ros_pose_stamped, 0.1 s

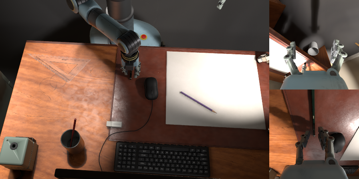R 447 -296 777, 0 1 -100, 69 72 0, 28. L 500 241 870, 0 0 -100, 0 100 0, 104. Camera 909 -666 1850, -33 28 -90, 66 75 -1
right_pose: {position: {x: 0.4468, y: -0.2959, z: 0.7772}, orientation: {x: -0.374, y: -0.927, z: -0.003, w: 0.003}}
right_gripper: {position: 0.0281}
left_pose: {position: {x: 0.5005, y: 0.2411, z: 0.8700}, orientation: {x: 0.000, y: -1.000, z: 0.000, w: 0.000}}
left_gripper: {position: 0.1040}

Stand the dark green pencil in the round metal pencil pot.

right_pose: {position: {x: 0.4476, y: -0.2957, z: 0.7716}, orientation: {x: -0.378, y: -0.926, z: -0.003, w: 0.003}}
left_pose: {position: {x: 0.5006, y: 0.2410, z: 0.8700}, orientation: {x: 0.000, y: -1.000, z: 0.000, w: 0.000}}
